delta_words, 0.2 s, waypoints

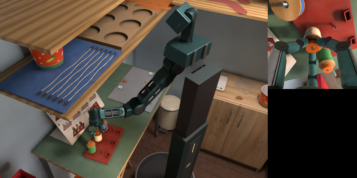R -228 1243 990, 0 100 0, 20 0 -98, 24, tips 0 -18 152, 16 10 151, -20 12 152. Base. Camera 2223, 1 66 75, 100 -1 0

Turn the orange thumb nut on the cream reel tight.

R left 3 up 2 near 2 cw 1 close 14t500504498i494497497m507496497 B500500500
